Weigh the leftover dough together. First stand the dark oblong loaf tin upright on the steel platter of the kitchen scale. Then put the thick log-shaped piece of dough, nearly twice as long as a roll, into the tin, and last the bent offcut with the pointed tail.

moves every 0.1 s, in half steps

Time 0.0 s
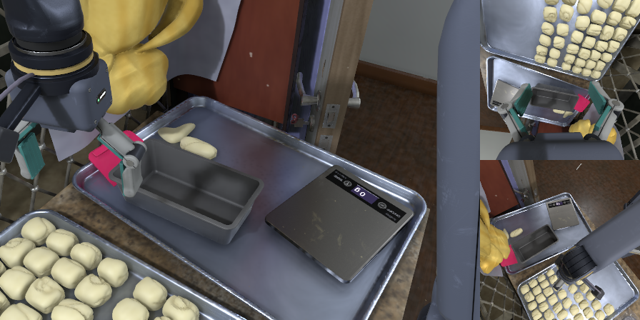C542 R465581331498600499401499517096e529505298

hold
R502502504498502499500
R505506510498508499496
R509512520494516499500
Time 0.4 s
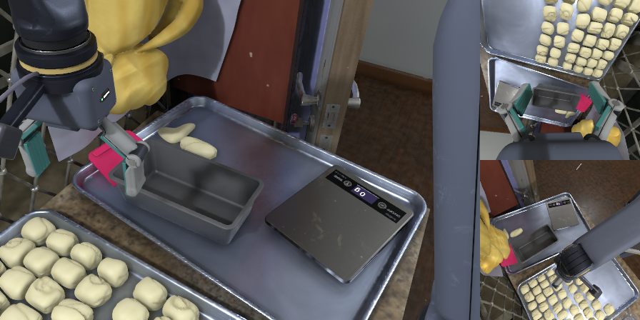C542 R466582333499600497402499521094e529505298

R514518530489524498493
R518520535489528498500
R521522539489530498497
R520522540487532499500
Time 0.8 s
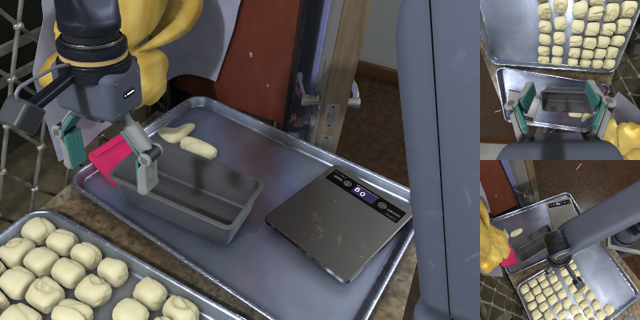C542 R469586340499599490408503539086e527507303

R520522540487532499496
R521522539488532500500
R521524541489532503497
R520524540489532503500
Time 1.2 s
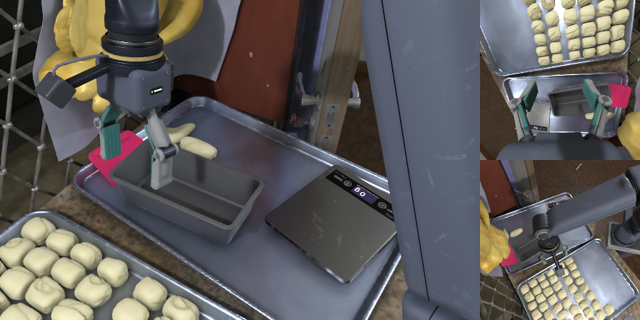C542 R475592350494598480423508563080e525509309

R520522540489532503497
R520522540488532504500
R518522539488532504496
R519522538490532505500
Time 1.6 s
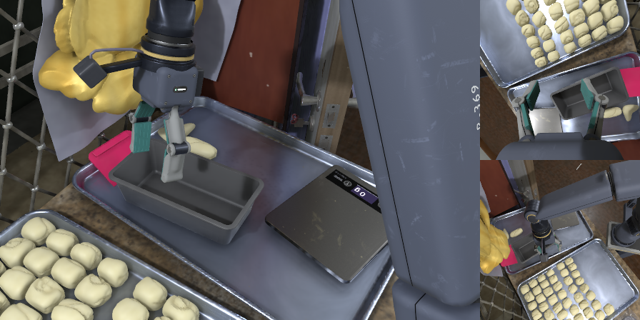C542 R479597359485595473441513579073e524512316

R521522539490532505496
R520522540490532505500
R519522542491532506497
R518522539490532508500
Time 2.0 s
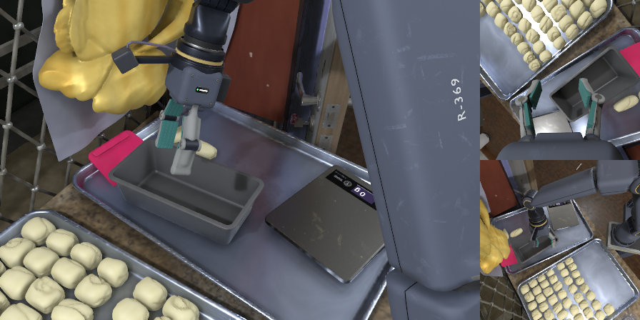C542 R483601367475592471459517589067e525515323

R518522539490532508497
R519522542493534507500
R520522540492534509497
R518522539494532510500
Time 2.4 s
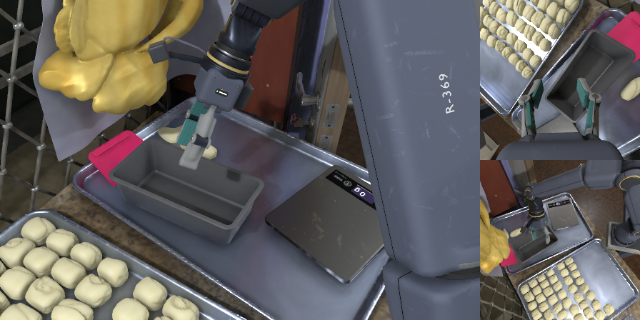C542 R488607377460587473484522596061e527518330

R518522539494532510497
R518522539494532510500
R519520542495534509497
R520522540496534510500
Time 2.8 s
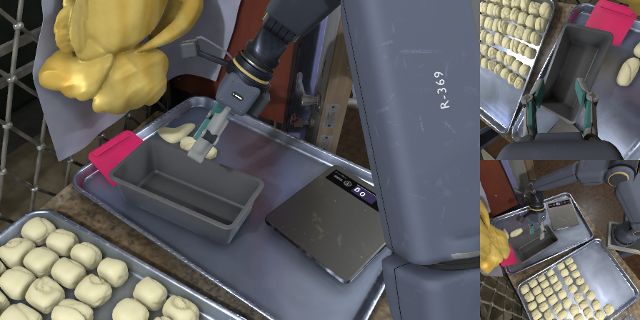C542 R491611385449584480505526596055e530522336

R518522539497532512497
R517522541497534512500
R519520542498534511497
R518520539498532511500
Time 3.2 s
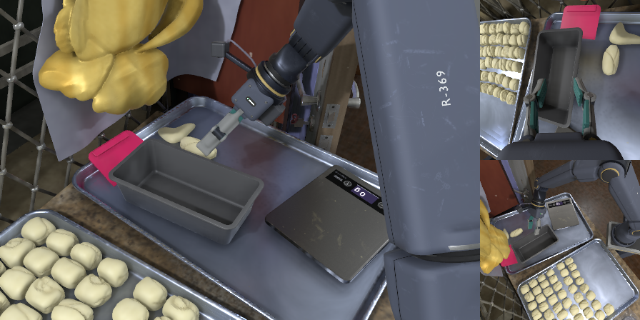C542 R496617395437577494529530591049e534525340

R517520537498530511500
R516516531499526509500
R511510521500518504500
R504506512501510503500
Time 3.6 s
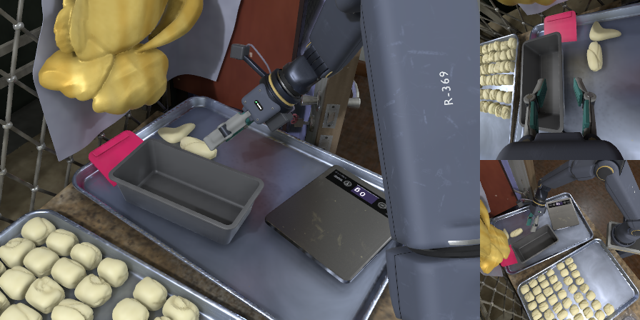C542 R499620401433574504542533585049e537527344

hold
R500500500
hold
R500500500500500500496
R496506500
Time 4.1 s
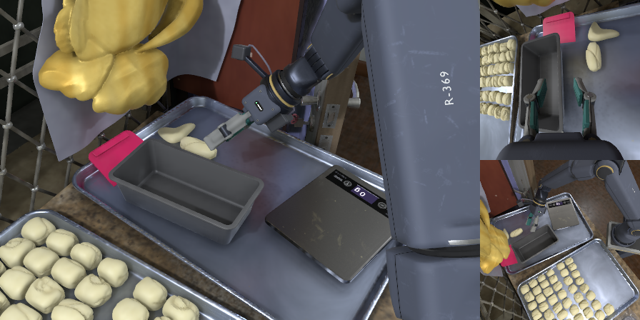C542 R499620402432573505543533584049e538527344

R490516496500500500491
R484528495
R479540492500500500487
R475546491
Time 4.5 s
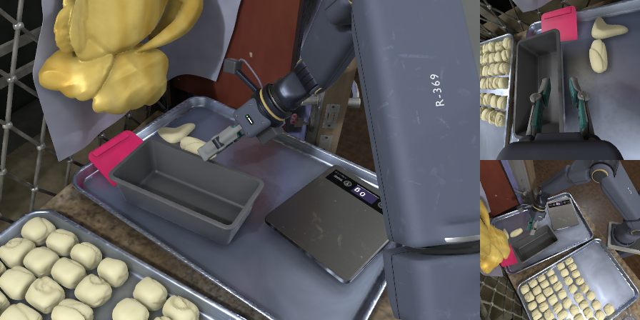C542 R495627400432573505543533584034e536530346

R473548490
R476540493
R484530495
R490518496
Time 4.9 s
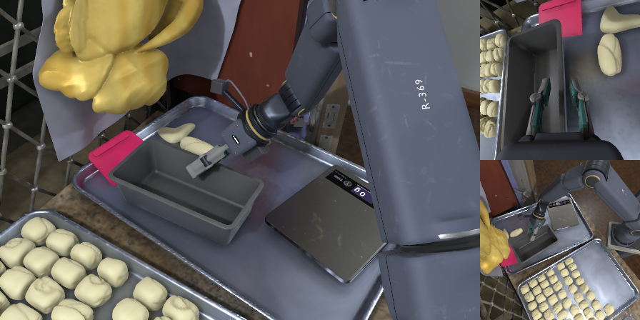C542 R490635399432573505543533584034e534535350

R498506499500500500497
hold
R500500500500500500466
R500500500
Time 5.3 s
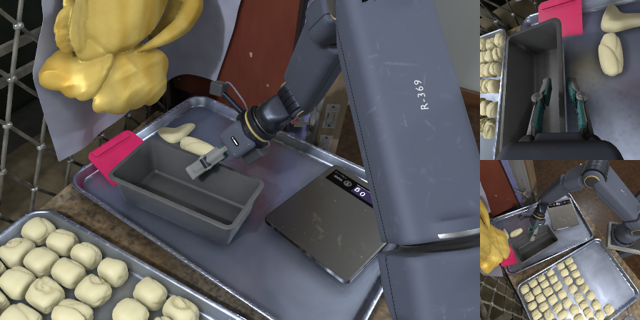C542 R490636399432573505543533584027e534535350

hold
hold
hold
hold
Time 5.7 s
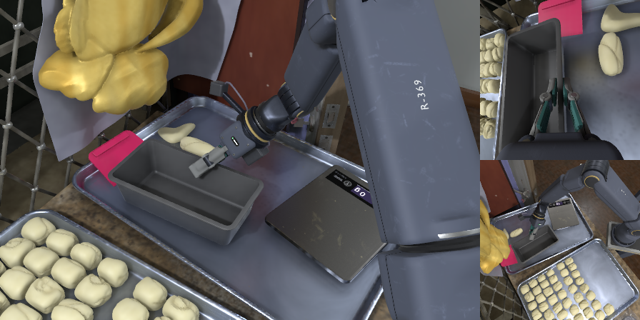C542 R490636399432573505543533584009e534535350

hold
hold
hold
hold
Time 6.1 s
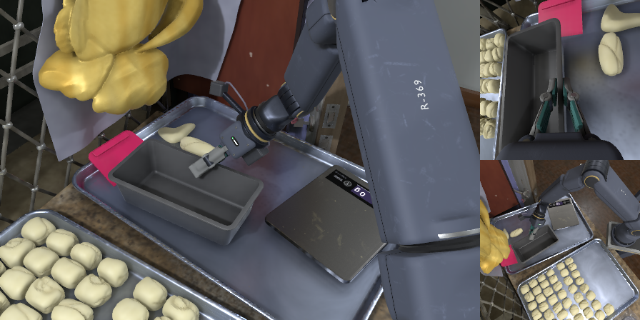C542 R490636399432573505543533584009e534535350

R502490501
R504476500
R513462498500502500500
R525454494499504502500
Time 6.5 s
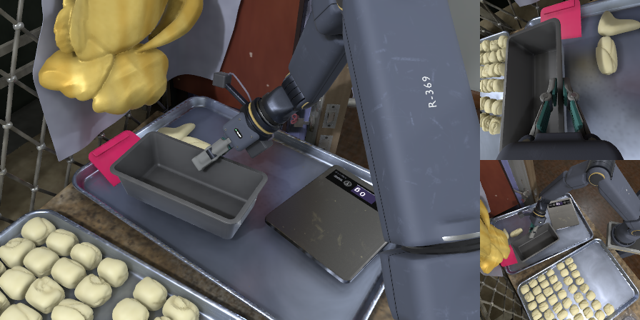C542 R491631399433574506543532584009e535532347

R545458492499506502500
R562470491497508501500
R577484486497510501500
R587494485500512500500
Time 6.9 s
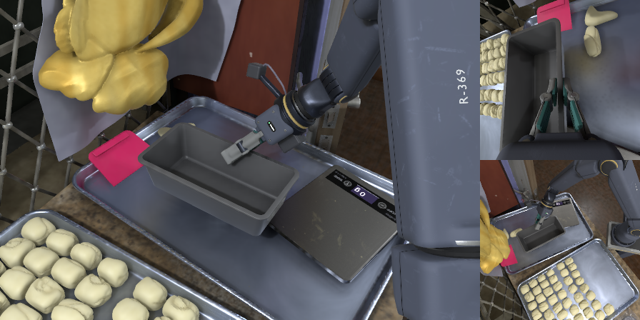C542 R507625396433574511550533580009e541526343

R590498483499512502500
R593498482497512501500e533492492
R595500483498514499500
R594500485500514500500
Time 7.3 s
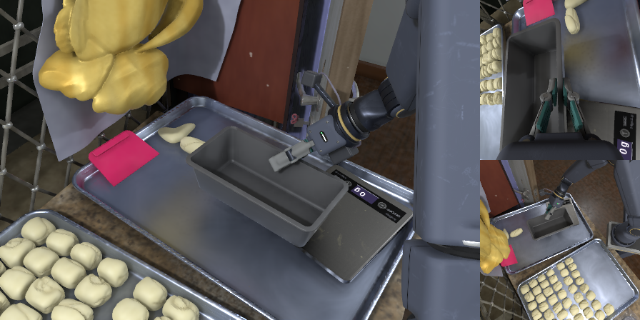C542 R528625392435574518558532575009e549523340

R594500485499512502500
R592500484497512501500
R590500483497512501500
R584500486500512500500
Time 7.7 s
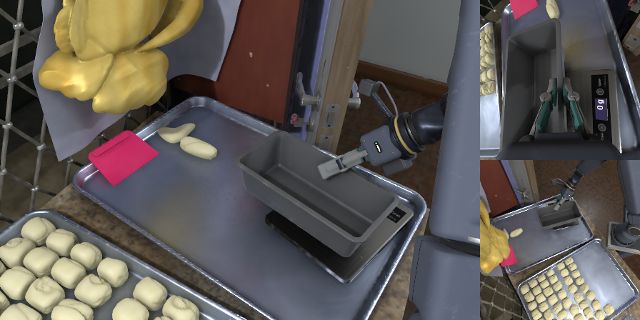C542 R548625388436573524564533569009e558522339

R561500488500510500500
R539500494
R518500497497502501500
hold
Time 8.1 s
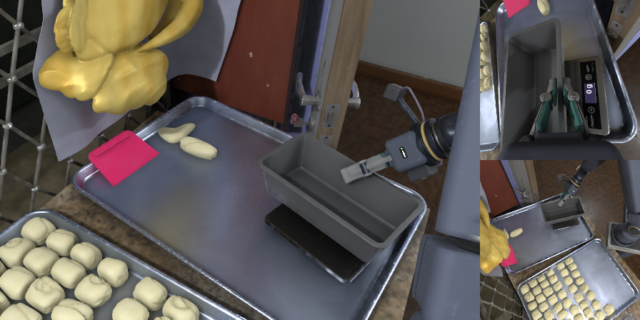C542 R556625387438574526567533567009e562523339

R500498500
hold
R500498500499500502500
R500502500
R502508501
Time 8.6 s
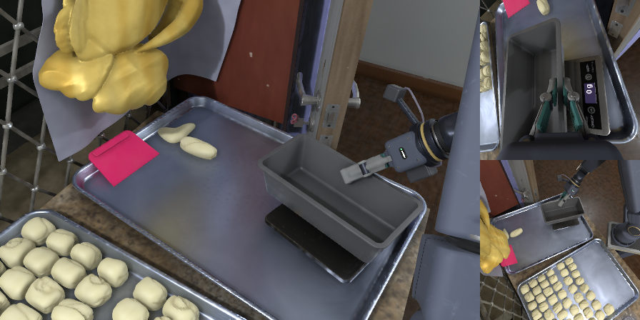C542 R556626387438573526567533567009e562523339

R502516501
R502520501
R501516498
R500512500500500500527
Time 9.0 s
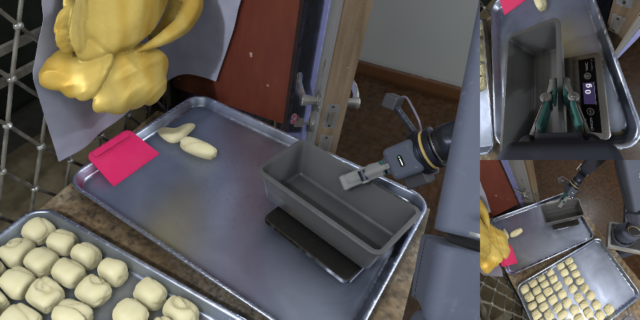C542 R556630387438573527567533567009e564526341

hold
hold
R501500498
hold
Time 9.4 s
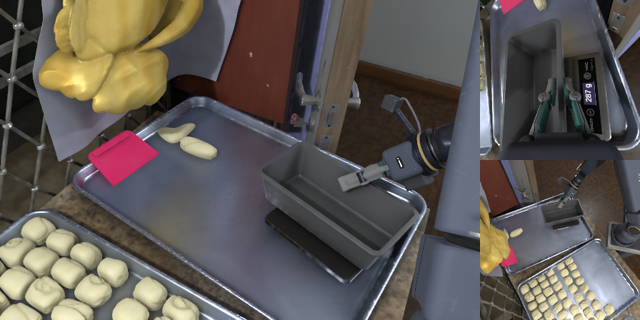C542 R556630387438573527567533567016e564526342

hold
hold
hold
hold
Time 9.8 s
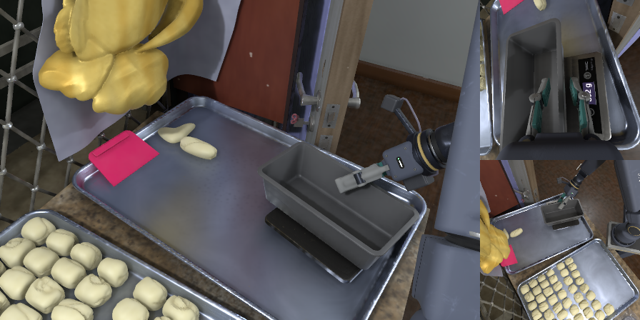C542 R556630387438573527567533567036e564526342

hold
R501488503
R503474507500500500503
R499460513501498498500
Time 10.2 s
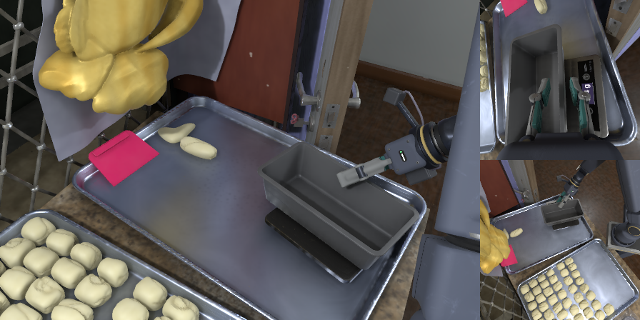C542 R557627388438573527567533566036e563525341

R492448521502496497506
R480452532502496497500
R465464542505494496509
R448478550506492494500
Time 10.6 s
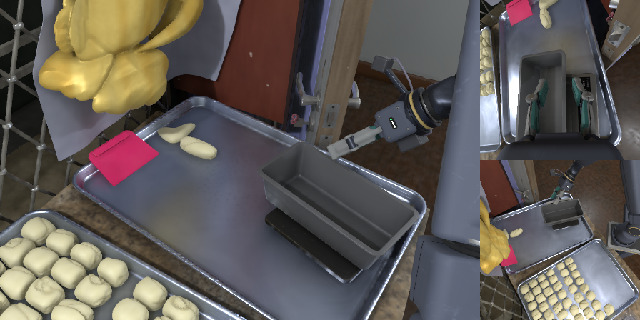C542 R552618395439575526565529570045e558521337

R433490555506490494504
R425500557509490494500
R420508557511490493503
R416514552511490493500
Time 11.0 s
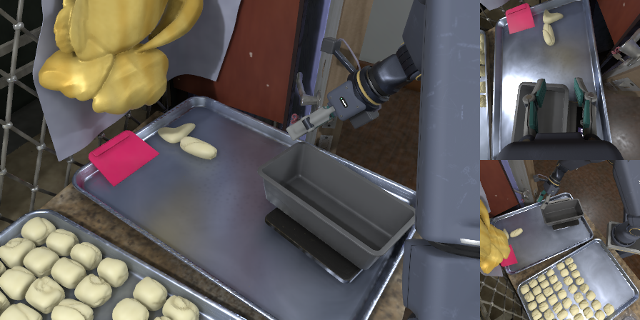C542 R533618409441577525560521577051e551523341

R417518547510488492503
R414524541510488492500
R411530534511488493504
R410536527511488493500
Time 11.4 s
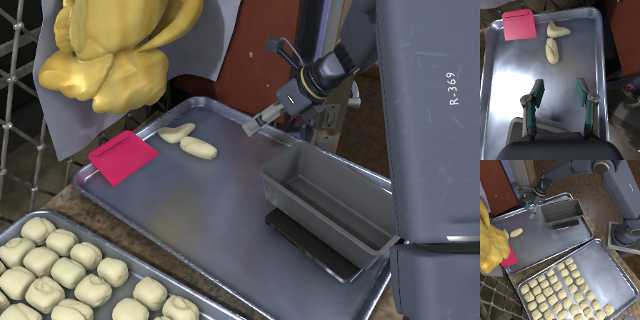C542 R514623418443578525553511584058e542529346

R411540523511490493503
R413540519513490494500
R418538515510490495500e456534515
R440530510508492495500e463528510
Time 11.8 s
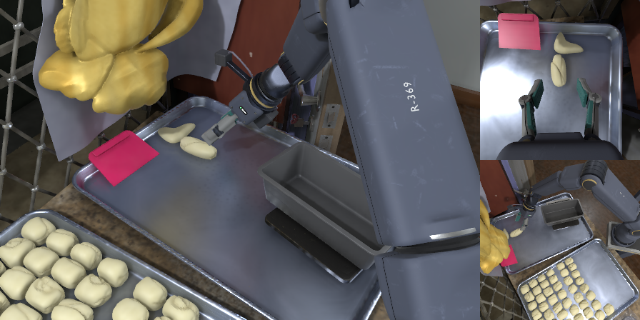C542 R497631421445579527547503588060e532537350

R464520506507494497500
R483510504
hold
hold
hold
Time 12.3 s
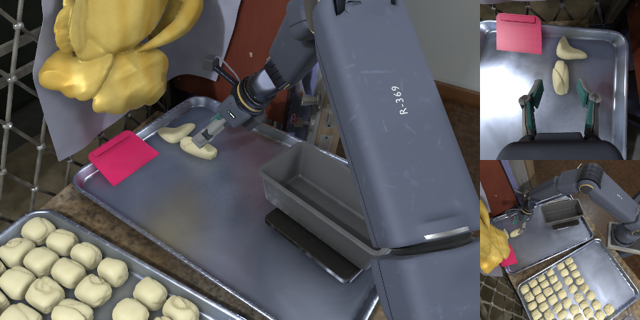C542 R492633422445579527545500589060e529539351

R491512504
R480524509500500500497
R478534510
R479540511
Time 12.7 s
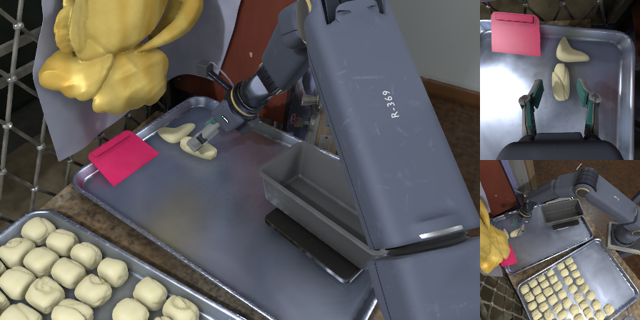C542 R489638424445579527545500589060e528543353

R486536508
R492526505
hold
R500504500
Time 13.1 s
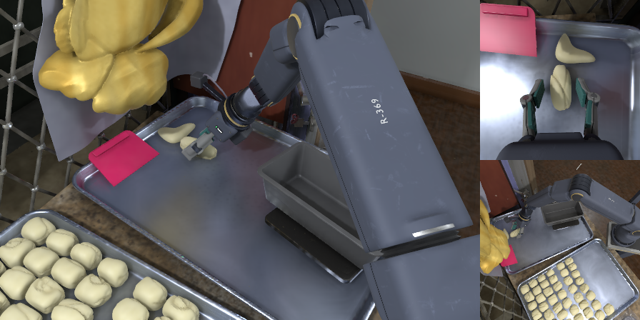C542 R486644425445579527545500589057e527548356

hold
R500500500500500500466
hold
hold
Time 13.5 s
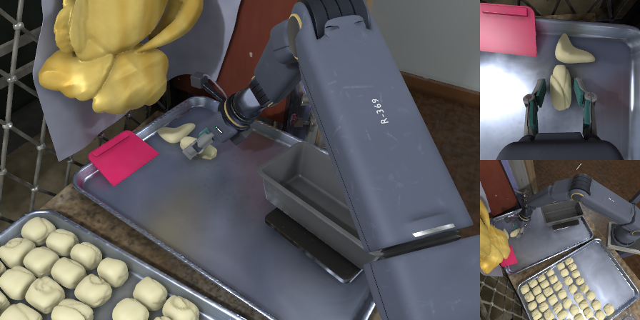C542 R486644425445579527545500589047e527548356

hold
hold
hold
hold
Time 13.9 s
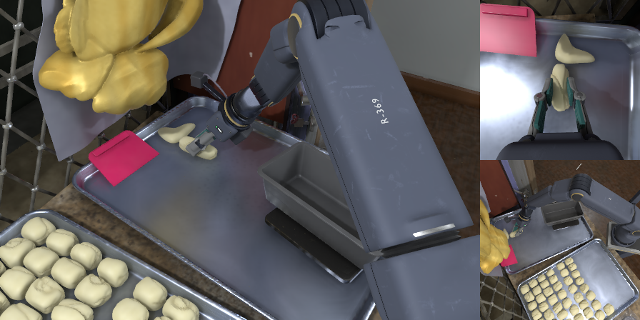C542 R486644425445579527545500589024e527548356

hold
R500500500
R504492498
R508480495
R516464493
R522454490
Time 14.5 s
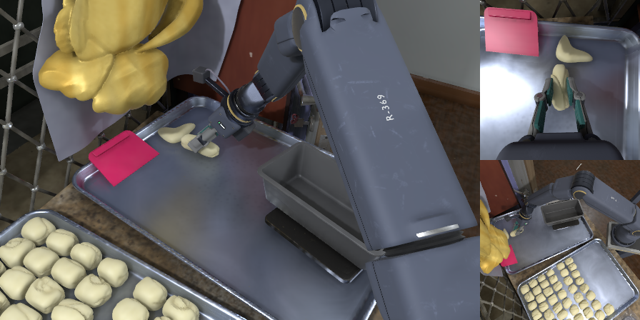C542 R488640424445579528545500589024e528544354

R521458489
R517472492
R509486496
R503496499
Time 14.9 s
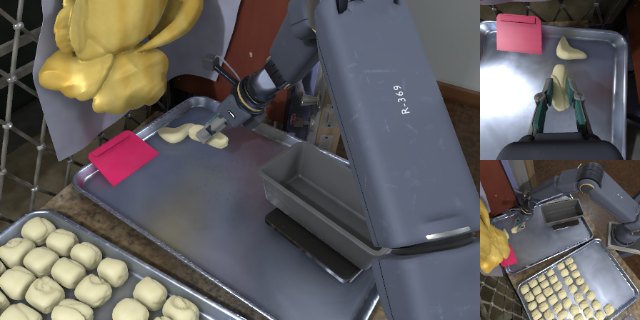C542 R492633422445579528545500589024e530539351

hold
hold
R511492490
R524482480499502497500
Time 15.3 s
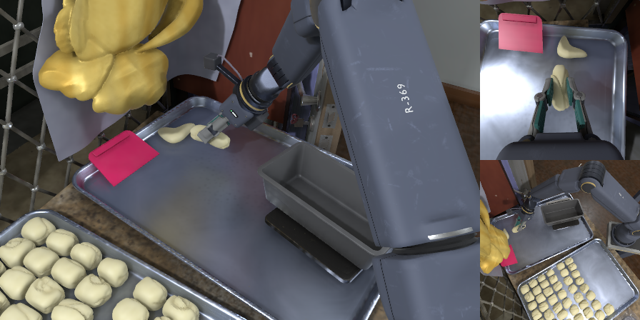C542 R494632421445579528545500589024e530538350

R542470467499506497500
R557460453498508496500
R566456442498508496500
R570454440498508496500
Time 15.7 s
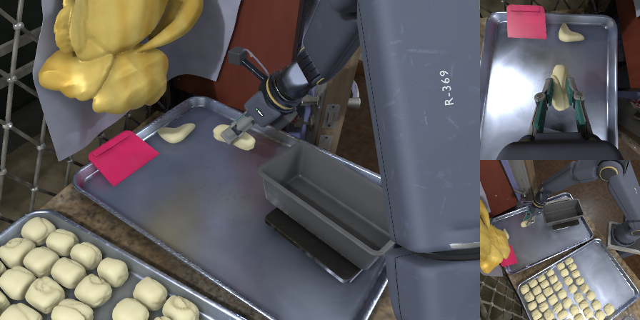C542 R507623410449581530551499586024e536525342

R572456441496510495500
R573460439496510495500
R574466437496510495500
R574474437493510496500
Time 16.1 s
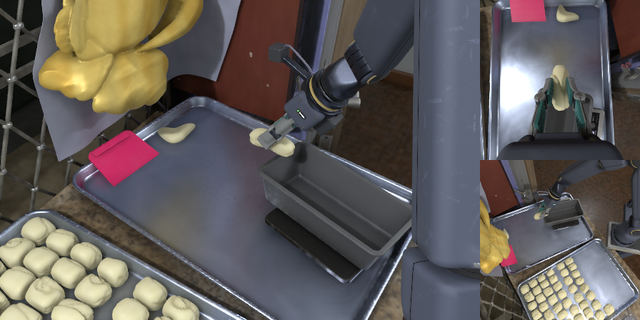C542 R523614396455583533557499582024e542514328

R575482436493508496500
R579488433496508495500
R580498434496510495500
R578504435496510495500
